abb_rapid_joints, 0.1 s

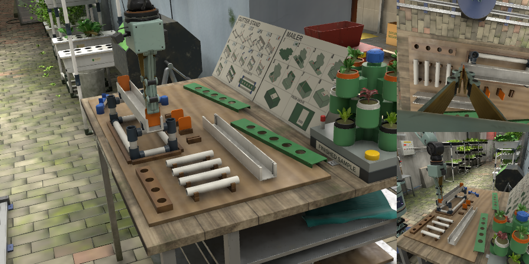R joints 6 32 106 0 42 -6, 755 -74 189, 0 0 -100, 0 100 0, 3. Torso joints 153. Base. Camera 476 -1287 628, 29 87 -39, 93 -35 -7
MoveAbsJ [5.7,32.0,106.2,-0.2,42.0,-5.5], vmax, fine, tool0;
g_MoveTo 2.8;
Set_torso [152.8];
Set_base [0.0,0.0,0.0];

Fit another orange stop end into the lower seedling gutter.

MoveAbsJ [5.7,32.3,106.4,-0.2,41.4,-5.5], vmax, fine, tool0;
g_MoveTo 0.0;
